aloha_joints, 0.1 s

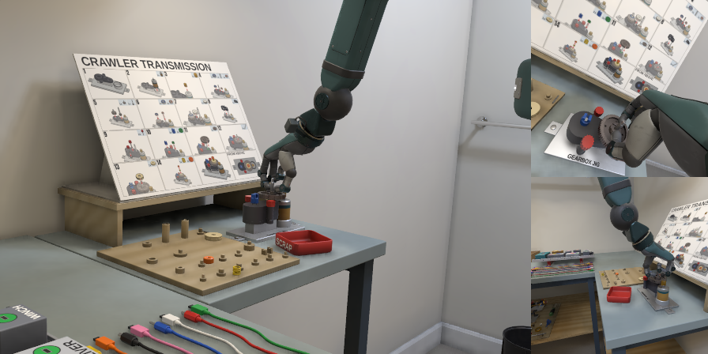R joints 18 60 103 -21 16, 615 -156 82, 9 15 -98, 86 -52 0, 7, tips 18 31 107, 18 62 108, 6 44 64. Torso joints 852. Base. Camera 125 1036 336, 39 -91 -17, -92 -40 5
[0.316, 1.048, 1.793, -0.366, 0.284, 0.08, 0.018, 0.031, 0.107, 0.018, 0.062, 0.108, 0.006, 0.044, 0.064, 0.852, 0.000, 0.000, 0.000]

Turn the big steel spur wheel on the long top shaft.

[0.319, 1.053, 1.806, -0.398, 0.379, 0.00, 0.018, 0.036, 0.104, 0.019, 0.056, 0.105, 0.006, 0.045, 0.062, 0.852, 0.000, 0.000, 0.000]
